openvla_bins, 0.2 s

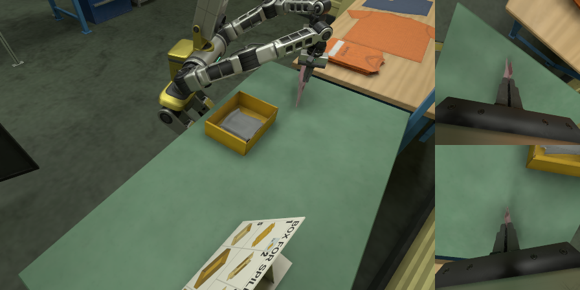R 393 -294 1100, -2 66 75, -96 -21 16, 2. L 461 -478 1262, -2 65 76, 97 21 -16, 2. Base. Camera 1622, 2 -65 -76

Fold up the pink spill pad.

129 127 128 128 128 128 1 128 127 128 128 128 128 1 128 128 128
